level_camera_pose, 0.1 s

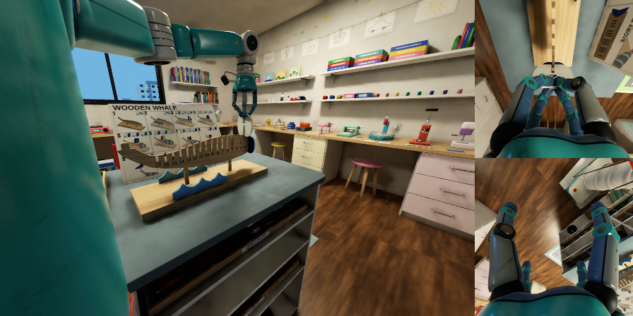R 353 -91 -64, 0 100 0, -62 0 78, 126, tips 0 -73 123, 72 0 123, 0 72 123, -72 0 123. L 26 19 603, 0 100 1, -100 0 6, 5, tips 0 9 123, 9 0 122, 0 -10 123, -10 0 122. Base. Head 52 17. Camera 1088, 0 30 95, 100 0 0
R588477234500600500438500578126t500500500i500500500m500500500r500500500 L507505401500600501400500506005t500500500i500500500m500500500r500500500 B500500500 E500500

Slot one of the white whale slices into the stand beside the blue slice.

L506510401500600501400500506000t499484490i478500485m498524484r524500482
